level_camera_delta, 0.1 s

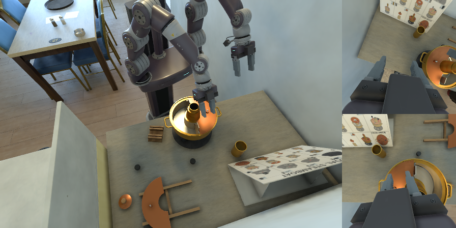R 136 638 435, 20 88 -43, -91 1 -41, 36. L 318 562 614, 22 87 -45, -90 0 -44, 70. Base. Camera 877, -4 83 56, 100 5 0

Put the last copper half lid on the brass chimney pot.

R472510457499507501500 L500500500 B500500500
